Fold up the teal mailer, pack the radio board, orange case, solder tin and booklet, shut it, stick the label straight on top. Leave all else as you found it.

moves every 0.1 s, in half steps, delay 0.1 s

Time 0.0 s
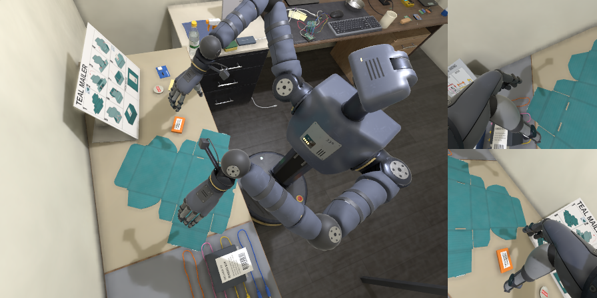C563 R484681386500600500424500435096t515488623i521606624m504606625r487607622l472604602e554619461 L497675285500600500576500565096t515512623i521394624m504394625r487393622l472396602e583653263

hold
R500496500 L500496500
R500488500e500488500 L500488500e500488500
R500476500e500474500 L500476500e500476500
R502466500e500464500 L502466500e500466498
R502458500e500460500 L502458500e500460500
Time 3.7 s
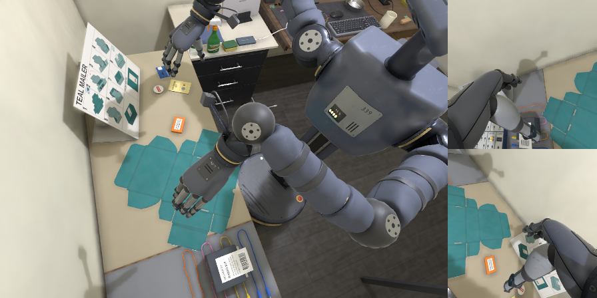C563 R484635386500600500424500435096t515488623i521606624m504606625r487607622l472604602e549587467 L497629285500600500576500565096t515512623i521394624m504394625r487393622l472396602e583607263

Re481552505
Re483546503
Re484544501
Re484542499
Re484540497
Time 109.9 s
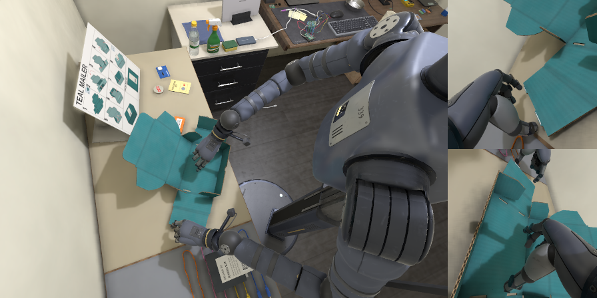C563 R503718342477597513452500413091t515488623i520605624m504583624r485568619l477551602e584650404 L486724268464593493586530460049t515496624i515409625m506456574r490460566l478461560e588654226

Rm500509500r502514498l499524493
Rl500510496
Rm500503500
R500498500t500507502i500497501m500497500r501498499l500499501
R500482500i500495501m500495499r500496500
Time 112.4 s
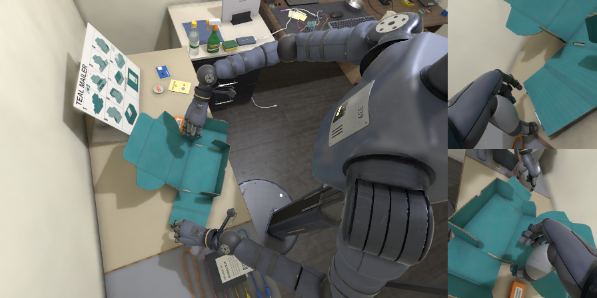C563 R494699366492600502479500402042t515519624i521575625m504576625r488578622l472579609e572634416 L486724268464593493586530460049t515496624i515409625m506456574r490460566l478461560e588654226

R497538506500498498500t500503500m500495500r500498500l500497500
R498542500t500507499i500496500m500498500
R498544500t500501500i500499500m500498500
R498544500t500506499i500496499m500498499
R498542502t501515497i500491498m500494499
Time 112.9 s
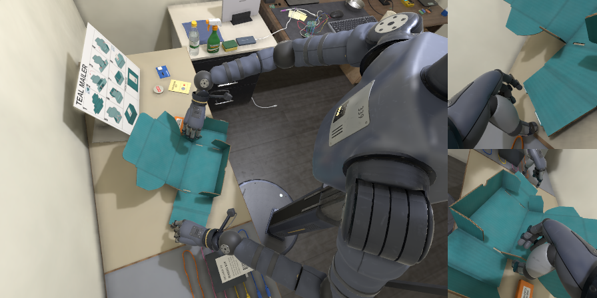C563 R493710368494600501481500402030t515525624i521570625m504571625r488571622l472572609e570637411 L486724268464593493586530460049t515496624i515409625m506456574r490460566l478461560e588654226

R498526500t500499500i500501500m500499500
R500508500m500501501
hold
Rt500500501i500498500m500497500r500497500l500497500
R500500500m500495500r500495500l500495500
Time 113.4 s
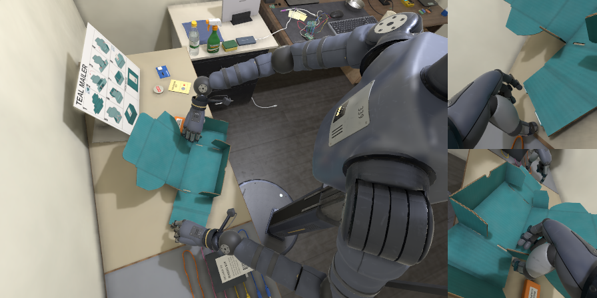C563 R493715368494600501481500402030t515525624i521570625m504569625r488571622l472572609e569639407 L486724268464593493586530460049t515496624i515409625m506456574r490460566l478461560e588654226

Rt500504500i500496500m500495500r500495500l500495500
Rt500504500i500497500m500495500r500495500l500495500
Rt500504500i500497500m500495500r500495500l500495500
Ri500496500m500495500r500495500l500495500
Rt500504500m500495500r500495500l500495500
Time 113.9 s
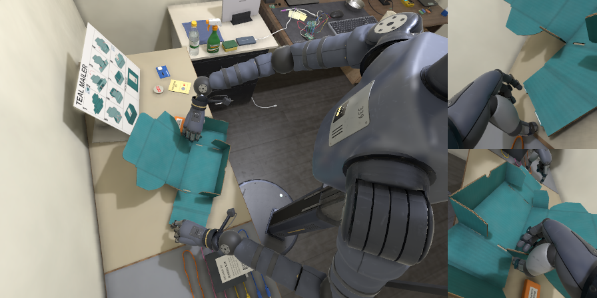C563 R493716368494600501481500402018t515530624i521564625m504562625r488564622l472565609e569639407 L486724268464593493586530460049t515496624i515409625m506456574r490460566l478461560e588654226

Rt499504500i500496500m500495500r500495500l500495500
Rt499504500i500496500m500495500r500495500l500495500
Rt500504500i500496500m500495500r500495500l500495500
Rt500504500i500496500m500495500r500495500l500495500
Ri500496500m500496500r500495500l501496500
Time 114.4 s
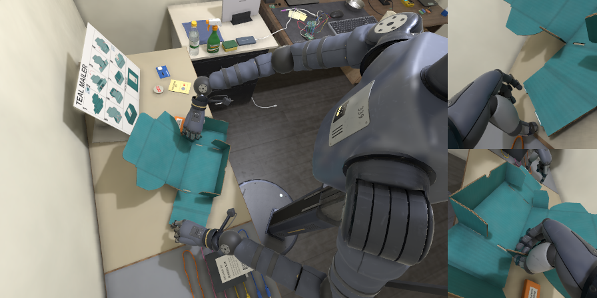C563 R493716368494600501481500402006t515535624i521558625m504554626r488556622l472557609e569639407 L486724268464593493586530460049t515496624i515409625m506456574r490460566l478461560e588654226

Rt500500499i500496500m500500499r500500499
Rt500500499i500496500r500501499
Ri500496500l500499500
Rt501508498i500498499m500497499r500499500l500497500
Rt502522493i500492496m500493498r500498499l500499500
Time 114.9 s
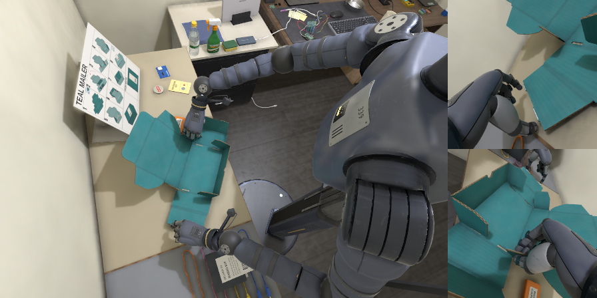C563 R493716368494600501481500402003t515535624i521553625m504554625r488555621l473553609e569639407 L486724268464593493586530460049t515496624i515409625m506456574r490460566l478461560e588654226

Rt504534484i499486492m500489495r501496498l500498500
Rt505535482i499482491m501488494r501495498
Ri498481490m501487493l500498500
Ri499479489r500498499
Rt504531483m501487493r500498499
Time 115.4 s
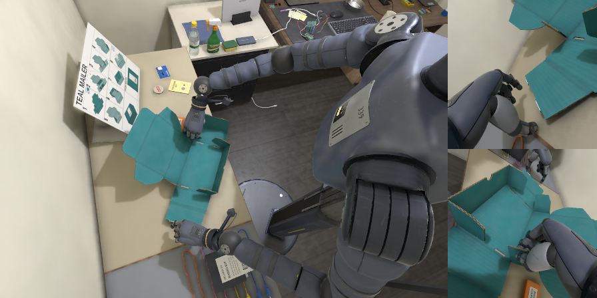C563 R493716368494600501481500402000t516542623i520554625m504553625r488552620l472551609e569639407 L486724268464593493586530460049t515496624i515409625m506456574r490460566l478461560e588654226

hold
R500500500500500502500
R507502497502500511500
R517504493505502519500e538506526
R524506490504502523500e548508530
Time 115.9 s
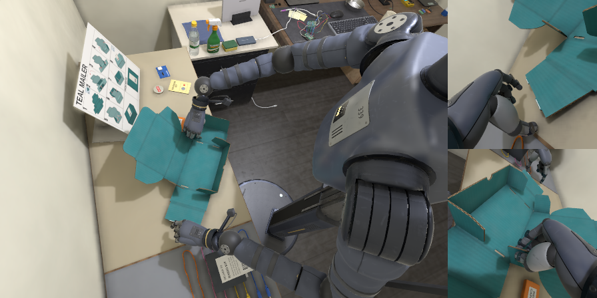C563 R493716367490600502481500402000t516541623i522553625m501552625r488552620l472550609e570639408 L486724268465593493586530460049t515496624i515409625m506456574r490460566l478461560e588654226

R524508490504500525500t503532482r500500501
R522510489504498527500
R520512489504498527500
R520514489504500525500t502532483i497478489m504487493r500498499
R520514491506500525500
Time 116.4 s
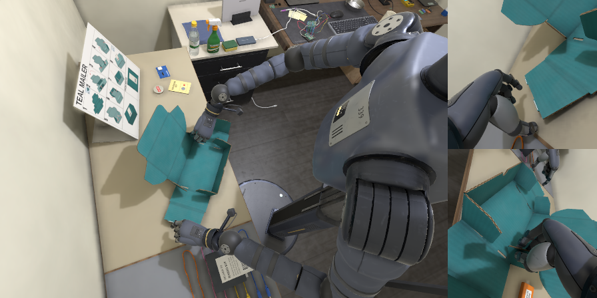C563 R498718365466594506481500402000t516541623i522554625m502551625r488551621l472550609e584643414 L486724268464593493586530460049t515496624i515409625m506456574r490460566l478461560e588654226

R517516493506500525500
R517518495504500523500
R517518495504500523500
R515520496504500523500
R511520498502500514500t501532482i498477488m504487492r500500501
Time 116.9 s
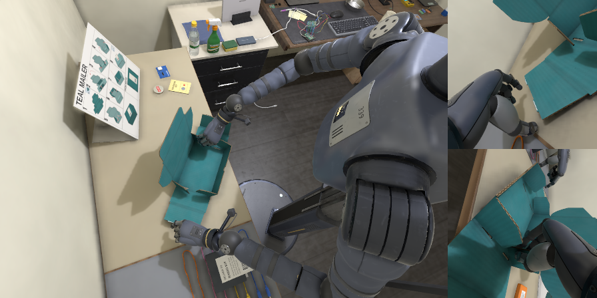C563 R503722363443581511481500402000t516541623i522554625m501551625r488550620l472550609e596647414 L486724268464593493586530460049t515496624i515409625m506456574r490460566l478461560e588654226

R504520501
R500514502
R497508504t502531483i499478488r501496498
hold
hold
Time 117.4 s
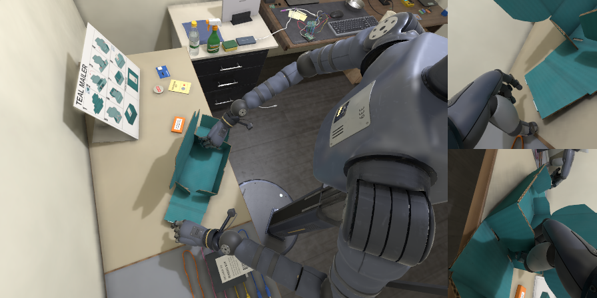C563 R504724363439578511481500402000t515542623i521554625m502551624r488550621l472550609e597647414 L486724268464593493586530460049t515496624i515409625m506456574r490460566l478461560e588654226

hold
R497514504 L490502513500506500500
R497520504 L480506523500510500500
R497518504t500531483i498477488r500498499 L480506525500510500500
L484502524500506500500
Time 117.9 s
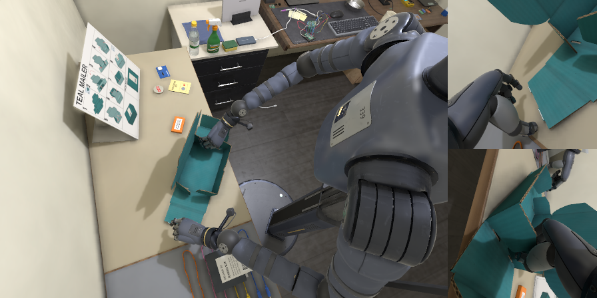C563 R504724362438578511481499402000t516541623i521554625m502551624r488549620l472550609e596647414 L485724270464593494585530456049t515497624i515409625m506456574r490460566l478461560e585655225

R497516506t505533481i498481490m503491496 L493500521500504500500
L499498518
hold
L497498506
L499494506
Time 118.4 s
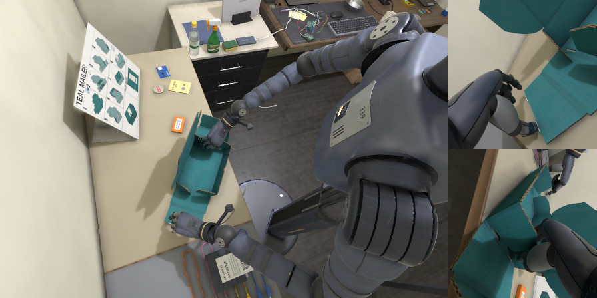C563 R503724363438578511481499402000t517542623i523555625m506552625r488550620l472550609e596647414 L483724275463593495583530453049t515497624i515409625m506456574r490460566l478461560e582655226

L500486510498500500500
L502480514496500501500
L501474516491500503500
L503470521489500504500
L502468525487500506500
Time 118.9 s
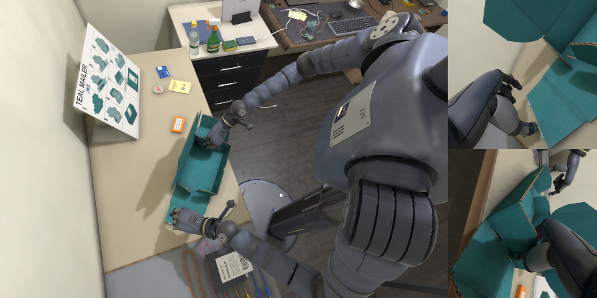C563 R503724363438578511481499402000t517542622i523555625m506552625r488550620l472550609e596647414 L484719278462592492583530452049t515497624i515409625m506456574r490460566l478461560e584656226

L507466533485502508500
L510466540484502510500
L513474549482502511500e520510542
L514482553478504513500e507510533
L513492557480504511500e492510525
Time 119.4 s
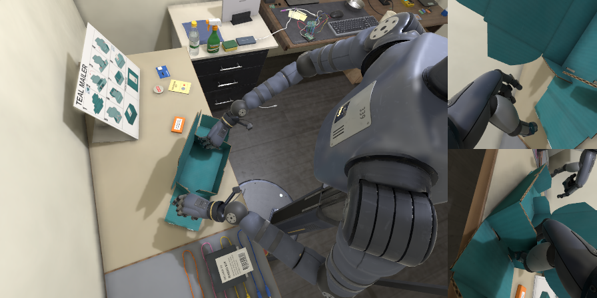C563 R503724363438578511481499402000t517542622i523555625m506552625r488550620l472550609e596647414 L487710287454587480579529447049t515497624i515409625m506456574r490460566l478461560e589658235

L511500556485502508500e477510519
L508504550495502495500e463510504
L505504543505506481500e456508495
L501500535515508468500e448502482
L498496528521510459500e436498470
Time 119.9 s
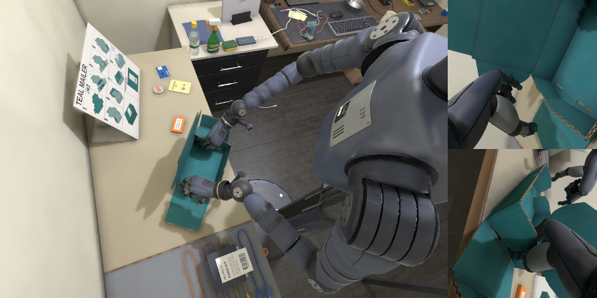C563 R503724363438578511481499402000t517542622i523555625m506552625r488550620l472550609e596647414 L491709301454585473577524441049t515497624i515409625m506456574r490460566l478461560e582660238

L498496524523512457500
L498496524522512461500
L497498516514508476500
hold
hold
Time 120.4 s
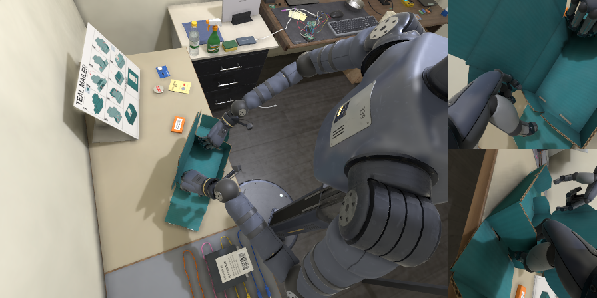C563 R503724363438578511481499402000t517542622i523555625m506552625r488550620l472550609e596647414 L492708308483598493577509437049t515497624i515409625m506456574r490460566l478461560e566659231

L498502502500500498500
hold
L494502487
L494500463
L491500440502498502500
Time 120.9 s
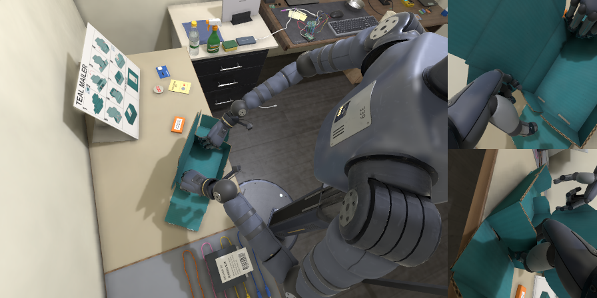C563 R503724363438578511481499402000t517542622i523555625m506552625r488550620l472550609e596647414 L492708307484598493577508437049t515497624i515409625m506456574r490460566l478461560e566659230

L484502423503494507500
L477506413502490511500
L473512415506486515500
L470518418507484519500
L470522422507482519500
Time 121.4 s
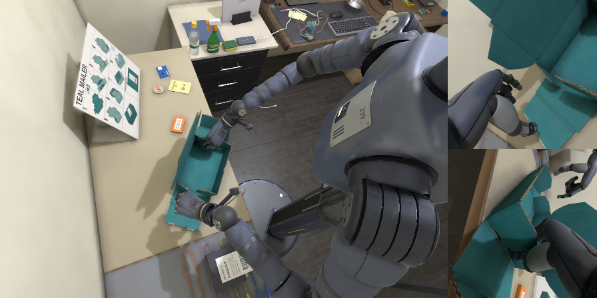C563 R503724363438578511481499402000t517542622i523555625m506552625r488550620l472550609e596647414 L488709286476597495580517443049t515497624i515409625m506456574r490460566l478461560e572652217

L476530437505484517500
L483542457502490512500
L489550478501494506500
L493550493
L496538499
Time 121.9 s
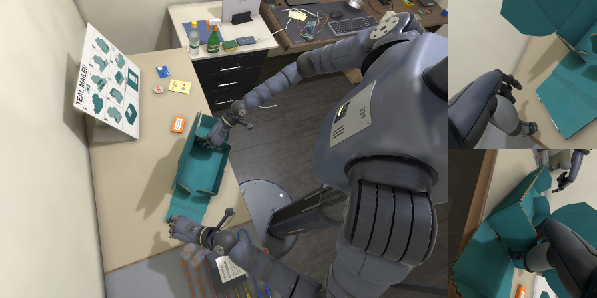C563 R503724363438578511481499402000t517542622i523555625m506552625r488550620l472550609e596647414 L482718270464593496583530454049t515497624i515409625m506456574r490460566l478461560e583653221

L496518501
hold
L498502502
hold
L497490504498504500500
L498472510498512498500
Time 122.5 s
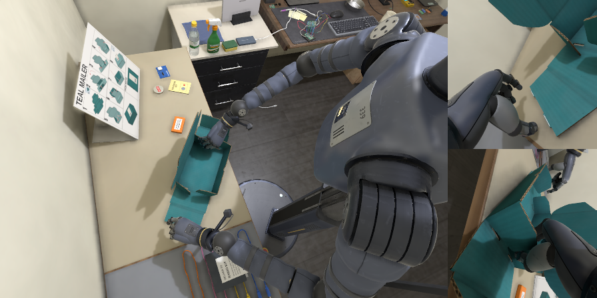C563 R503724363438578511481499402000t517542622i523555625m506552625r488550620l472550609e596647414 L482723270464593496583530454049t515497624i515409625m506456574r490460566l478461560e582654223

R500514502 L502470523497524495500
R500510502 L508488536493538493500
R500506502 L511504542491546493500
R500502502501500496500 L511510544493550491500
R500500502 L513510545493550491500
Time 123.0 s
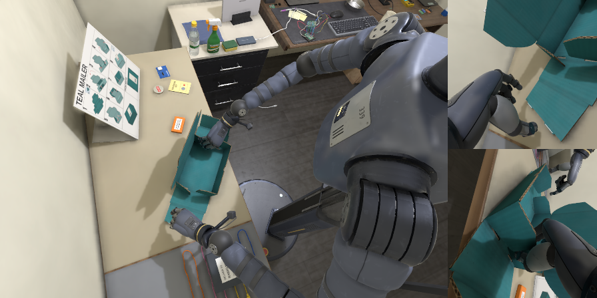C563 R503724363439578511481500402000t518543622i523555625m506552625r488550620l472550609e596647414 L484719278467594500569524431049t515497624i515409625m506456574r490460566l478461560e568646209

R500500502 L513510543491550491500
L515512545493544491500
L515514547495532493500
L515512549497520495500
L513508547498510498500
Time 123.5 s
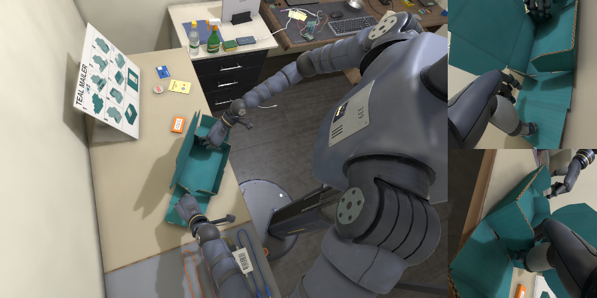C563 R503724363439579512481500402000t518543622i523555625m506552625r488550621l472550609e597647414 L489722291476597506536515408049t515497624i515409625m506456574r490460566l478461560e538636206

L511504542
L512502540
R500506500 L507502530
R500512500 L504502515
R500514500
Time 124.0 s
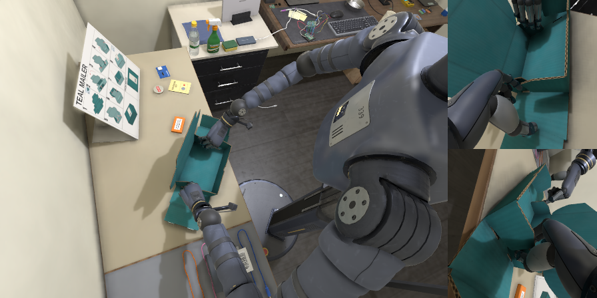C563 R503724363439579512481500402000t518543622i523555625m506552625r488550621l472550609e596647414 L492723302477597506532514406049t515497624i515410625m506456574r490460566l478461560e536640212

R500516502
R500518502 L496498489
L489494468
L482492449502494500500
L479488440504484503500
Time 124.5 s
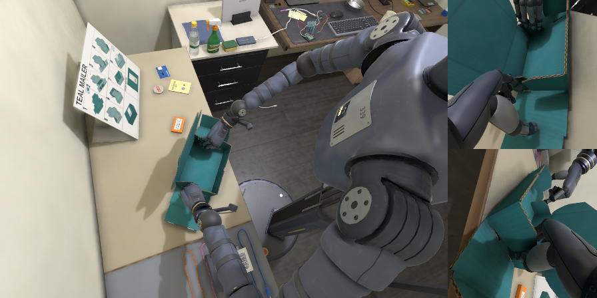C563 R503724363438578511481499402000t517543622i523555625m506552625r488550620l472550609e596647414 L491722299477597506532514406049t515497624i515410625m506456574r490460566l478461560e536638210

L481486444505472505500
L483486453505462507500
L484486459507456507500
L482486461507454507500
L482486461507454507500
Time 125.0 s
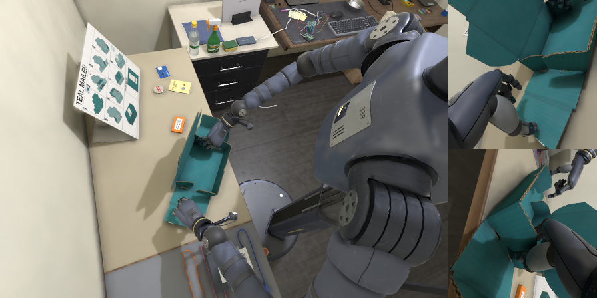C563 R503724363438578512481499402000t517543622i523555625m506552625r488550620l472550609e596647414 L487718284471596504556521420049t515497624i515410625m506456574r490460566l478461560e555641205

L484488461507456507500
L484500461505458507500
L485516467503464507500
L490534476501476504500
L492544487502488502500
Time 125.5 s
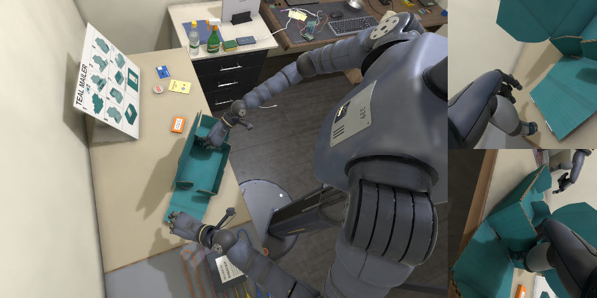C563 R503724363438578512481499402000t517543622i523555625m506552625r488550620l472550609e596647414 L483717273464593497581529449049t515497624i515410625m506456574r490460566l478461560e580651218

L492536497
L496518501
hold
hold
L498502502
hold
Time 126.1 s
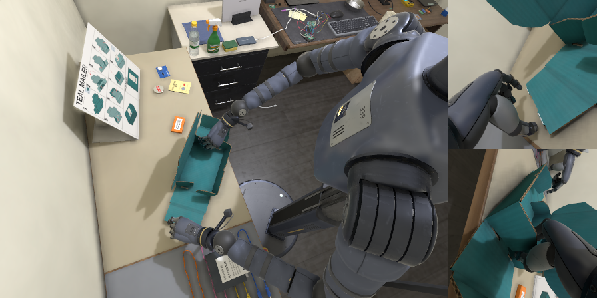C563 R503724363438578511481499402000t517543622i523555625m506552625r488550620l472550609e596647414 L482724271463593496583531454049t515497624i515410625m506456574r490460566l478461560e583655224

L497506506
L500512514
L503514521
L502508523
L499502516
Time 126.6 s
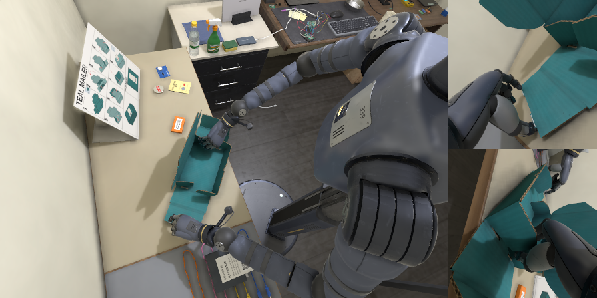C563 R503724363438578511481499402000t517543622i523555625m506552625r488550620l472550609e596647414 L483726274463593496583531454049t514497624i515410625m506456574r490460566l478461560e584656228

L499502508
Lt503500501
hold
Lt504499501
L499498506t505499501
L501488508498500500500e499496492
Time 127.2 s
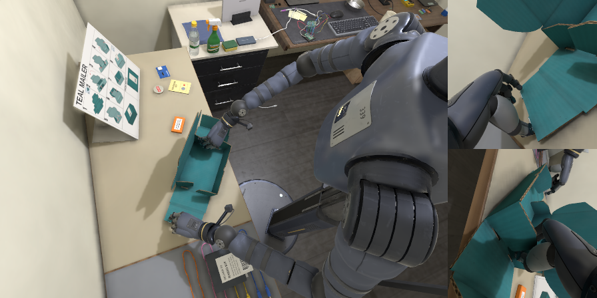C563 R503724363438578512481499402000t517543622i523555625m506552625r488550620l472550609e596647414 L483726275463593496583531454050t512498624i515410625m506456574r490460566l478461560e584656229

L500480512496500499500t506498500e501496492
L499476516496500501500t507498500e506500501
L503472521493500503500
L504468525489498502500t508497500
L507464533487500506500
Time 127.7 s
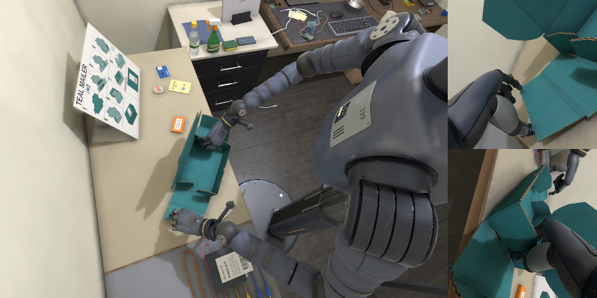C563 R503724363438578512481500402000t517542622i523555625m506552625r488550620l472550609e596647414 L484720277462592492582530452050t512498624i515410625m506456574r490460566l478461560e584656227

L511462542486500510500t509497501
L515466549486502512500e528510543
L515472557482502513500t510498501e514508537
L517484561478502513500e503510535
L516496563478502511500e493512533
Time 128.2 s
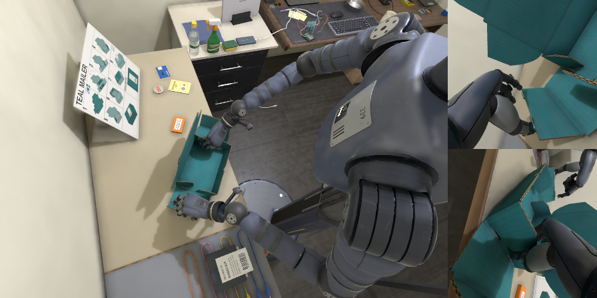C563 R503724363438578512481499402000t517543622i523555625m506552625r488550620l472550609e596647414 L487709289453585477578529445048t517496625i515410625m506456574r490460566l478461560e589658237

L513502561487502504500e476512521
L510504554499502492500t503499500e468510509
L504504541510506477500t501500500e458508495
L499498532518510462500e443504477
L498496528523510457500t500501500e428498466
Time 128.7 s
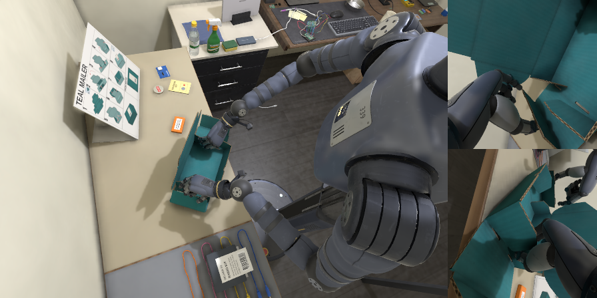C563 R503724363438578511481499402000t517543622i523555625m506552625r488550620l472550609e596647414 L491709301456586475577522441048t519496625i515410625m506456574r490460566l478461560e582660239

L498496528525512457500t499501500e426494468
L499498522519510467500
L498498512509504483500
L499502504503500494500t501499500
L500502502
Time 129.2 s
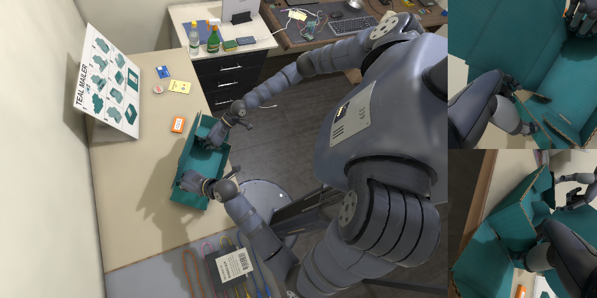C563 R503724363438578512481500402000t517542622i523555625m506552625r488550620l472550609e596647414 L492708308483598493577509437050t516498625i515410625m506456574r490460566l478461560e567660232

hold
hold
L500498514503500492500
L502494529507502483500t501500499
L501500533506500477500
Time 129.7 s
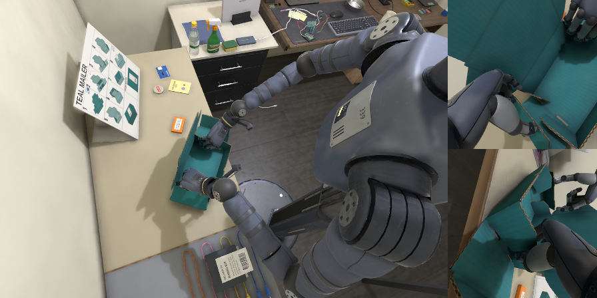C563 R503724363438578512481499402000t517543622i523555625m506552625r488550620l472550609e596647414 L493707311490599496577505436049t515497624i515410625m506456574r490460566l478461560e564660233

L499510532504500474500
L499516530498500475500t499500500
L500518528493498481500t499500501
L500520522492496489500
L499520518495496495500
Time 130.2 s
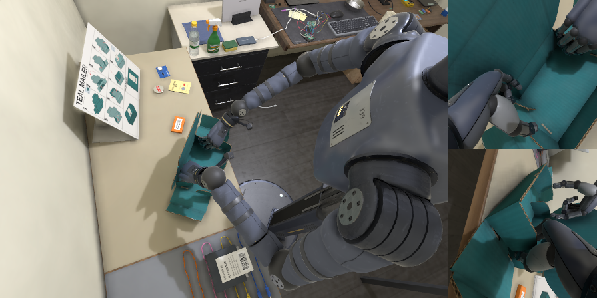C563 R503724363438578512481499402000t517543622i523555625m506552625r488550620l472550609e596647414 L494711318508600494577490437049t515497624i515410625m506456574r490460566l478461560e558661241

L500520514496496497500
L500518514498496498500
L501514516504496503500
L503512521509496509500
L505510519512500516500
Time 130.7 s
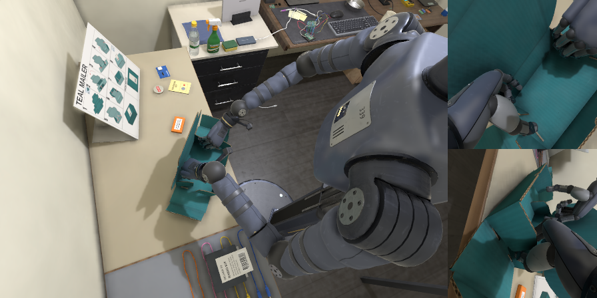C563 R503724363438578511481499402000t517543622i523555625m506552625r488550620l472550609e596647414 L495715322508599494580490441049t515497625i515410625m506456574r490460566l478461560e558663246

L506506515513502518500
L503506509508502511500
L499508504503500505500
hold
hold
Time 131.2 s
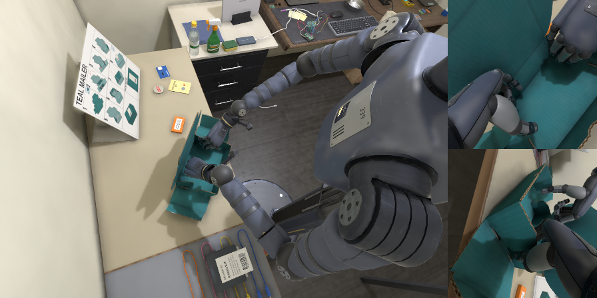C563 R503724363438578512481499402000t517543622i523555625m506552625r488550620l472550609e596647414 L497717325498600502580503440049t515497625i515410625m506456574r490460566l478461560e564663245

hold
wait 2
L498500502
L500500500
hold
hold
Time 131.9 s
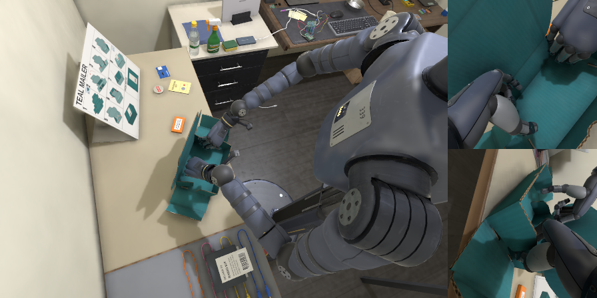C563 R503724363438578511481499402000t517543622i523555625m506552625r488550620l472550609e596647414 L497716325498600502580503440049t515497625i515410625m506456574r490460566l478461560e565663245

hold
L499478494502496502500
L499454482505490507500
L495446465507484509500
L490450450506482511500
L481468430506484513500
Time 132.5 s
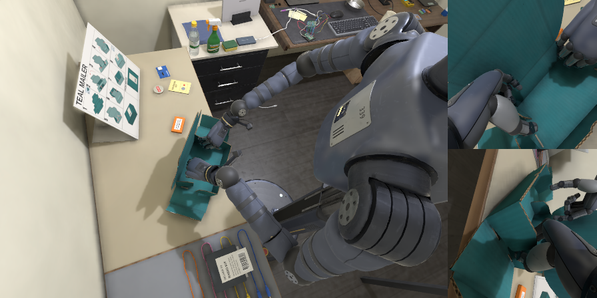C563 R503724363438578511481499402000t517543622i523555625m506552625r488550620l472550609e596647414 L497708321493600505584509446049t515497625i515410625m506456574r490460566l478461560e570663242

L475488415506486513500
L472498408506486513500
L470500406506484513500
L472502408506484513500
L471504412506486513500
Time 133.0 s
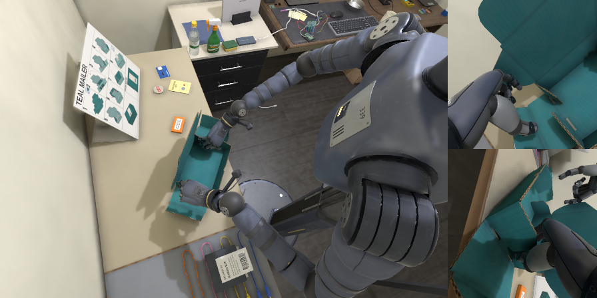C563 R503724363438578512481499402000t517543622i523555625m506552625r488550620l472550609e596647414 L490703295478597509589524461049t515497625i515410625m506456574r490460566l478461560e581655225

L474514421506486513500
L476526433504486513500
L481540454504486513500
L486550473504486513500
L494552497500488510500
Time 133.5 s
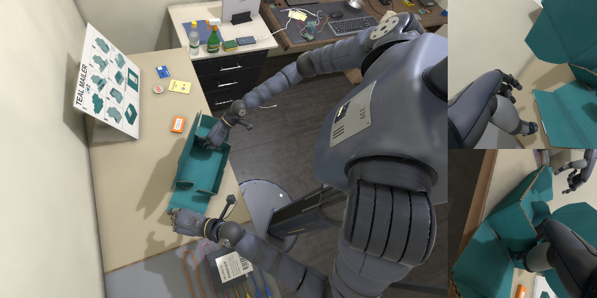C563 R503724363438578512481500402000t517542622i523555625m506552625r488550620l472550609e596647414 L484709277464593511589537475049t515497625i515410625m506456574r490460566l478461560e591655229

L501544516499492506500
L504518527500498502500
L505490533500504500500
L506476537499514496500
L506476537499522494500
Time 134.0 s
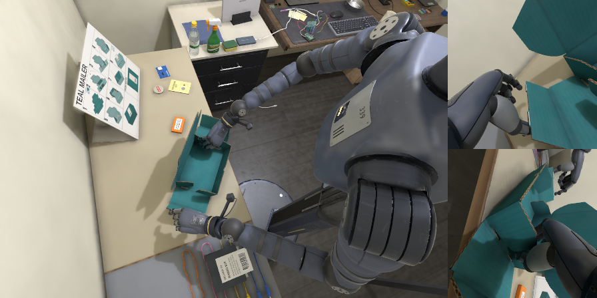C563 R503724363438578511481499402000t517543622i523555625m506552625r488550620l472550609e596647414 L485715281460591510588541478049t515497625i515410625m506456574r490460566l478461560e594657238

L506474539499528494500e445484424
L506474539497528493500e437480425
L506482541495526491500
L505490543494524487500
L505494543493522483500
